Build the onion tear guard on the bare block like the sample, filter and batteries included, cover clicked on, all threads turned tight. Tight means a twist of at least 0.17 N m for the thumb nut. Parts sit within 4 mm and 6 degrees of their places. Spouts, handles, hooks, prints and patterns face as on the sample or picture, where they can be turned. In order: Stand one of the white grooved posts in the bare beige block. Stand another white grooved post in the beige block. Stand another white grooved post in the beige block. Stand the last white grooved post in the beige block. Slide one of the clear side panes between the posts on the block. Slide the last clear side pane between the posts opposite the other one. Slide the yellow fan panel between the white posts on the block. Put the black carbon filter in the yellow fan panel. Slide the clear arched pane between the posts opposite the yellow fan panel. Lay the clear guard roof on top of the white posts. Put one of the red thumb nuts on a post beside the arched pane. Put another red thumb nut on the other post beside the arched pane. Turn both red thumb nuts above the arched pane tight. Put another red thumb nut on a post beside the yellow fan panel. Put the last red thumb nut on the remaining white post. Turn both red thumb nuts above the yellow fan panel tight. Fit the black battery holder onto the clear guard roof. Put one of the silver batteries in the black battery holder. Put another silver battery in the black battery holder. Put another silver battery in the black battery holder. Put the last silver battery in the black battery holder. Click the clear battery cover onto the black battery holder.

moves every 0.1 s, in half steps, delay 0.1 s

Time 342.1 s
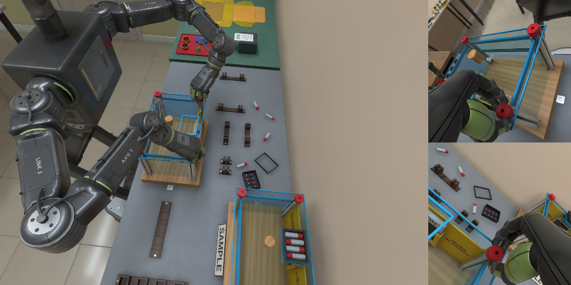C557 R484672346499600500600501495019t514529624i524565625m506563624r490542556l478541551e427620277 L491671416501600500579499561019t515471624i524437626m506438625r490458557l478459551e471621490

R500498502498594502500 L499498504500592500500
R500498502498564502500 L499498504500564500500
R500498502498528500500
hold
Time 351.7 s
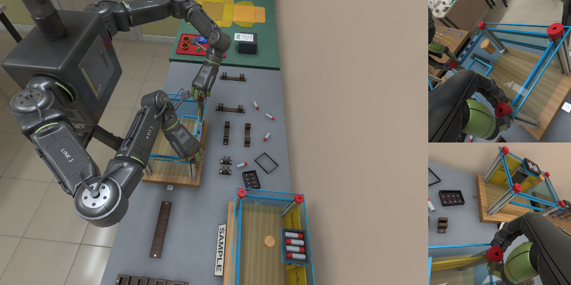C557 R484672346498600498578501438019t515528624i524562625m506562625r490543556l478542551e443623289 L491671417499600500554500584017t519467624i524436625m505434625r490459559l479460554e467621498

Rt506522493i498491497 L498498502500524500500t496473488m500512495l500499498
L498498502500524500500
L498498502500524500500t494473488r500499499l500499499
L498498502500518500500
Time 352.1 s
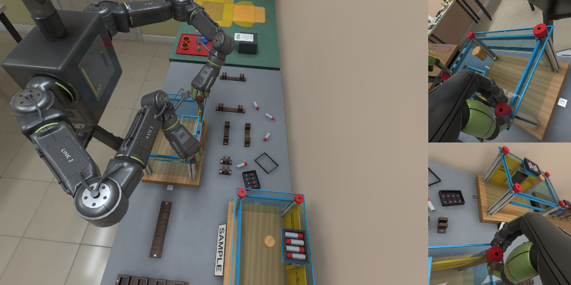C557 R484672346498600498578501438019t515528624i524562625m506562625r490543556l478542551e443623289 L491671417499600500568501573017t520467624i524436625m505435625r490458557l478459551e469622494

L498498500500512498500
L498498500500508500500
L498496502500508500500t492473488m501512495r499499499
L498498502500510500500
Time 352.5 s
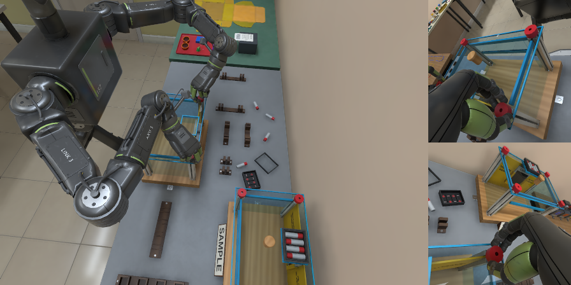C557 R484672346498600498578501438019t515528624i524562625m506562625r490543556l478542551e443623289 L491671417500600500575500566017t520467624i524436625m505435625r490458556l478458551e470622491

L498498502500510500500
L498498502500510500500
L498498502500510500500t491473488i498516495
L498498502500510500500
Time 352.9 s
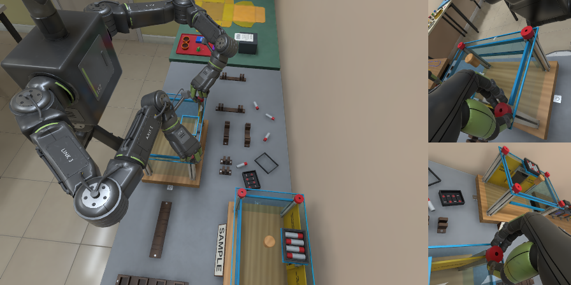C557 R484672346498600498578501438019t515528625i524562625m506562625r490543556l478542551e443623289 L491671417499600500579501562017t520467624i524436625m505435625r489457556l478458551e471623490

L498498502500510500500t490473488
L498498502500510500500
L498498500500510500500t489473488
L498498500500510498500
